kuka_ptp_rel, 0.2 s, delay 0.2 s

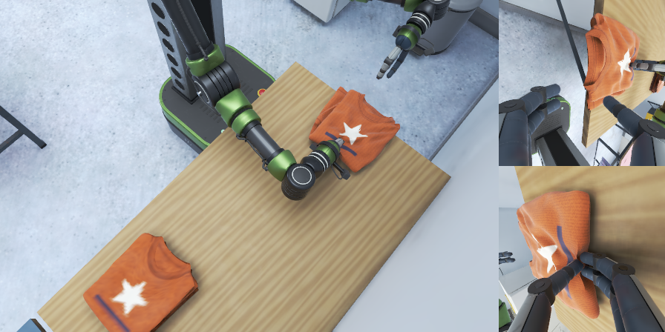R joints 10 30 62 78 -100 90, 639 -128 25, 1 61 -79, -1 -79 -61, 0, tips 0 -6 147, 12 6 147, -12 6 148. L joints 15 23 80 83 -105 98, 598 155 72, 4 -64 -77, -2 -77 64, 60, tips 0 39 145, 12 -38 146, -12 -38 147. Torso joints 529. Base. Camera 748 -635 1102, -23 26 -94, 74 67 1

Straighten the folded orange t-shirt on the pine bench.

R: PTP_REL {A1 -0.36, A2 -0.12, A3 0.21, A4 0.01, A5 0.33, A6 0.16}
L: GRIP(59.8)
